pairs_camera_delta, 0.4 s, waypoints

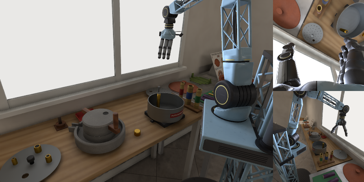R 224 -278 1272, -2 91 42, -37 39 -85, 152, tips 0 -92 176, 30 90 178, 0 90 178, -30 90 178. Camera 657, 2 -91 -42

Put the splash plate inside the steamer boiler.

position x=-69 y=+18 z=-40 rotation rx=+0.1 ry=-6.9 rz=-3.1
